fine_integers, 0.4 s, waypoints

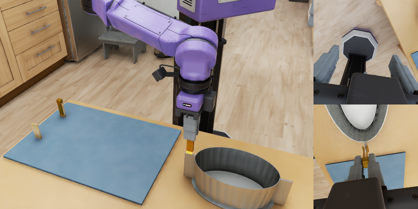R 501 -408 903, 1 0 -100, 68 -73 0, 13. L 480 -13 1110, 0 0 -100, 0 -100 0, 94. Base. Camera 958 -703 1349, -75 34 -56, 42 91 -1
50109,-40808,90288,29195,11565,76,1277,48014,-1296,110956,-31414,1,-1,9400,0,0,0

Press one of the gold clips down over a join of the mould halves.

50207,-40810,86503,29197,11566,75,22,48023,-1295,110954,-31416,6,-5,9400,1,1,-2
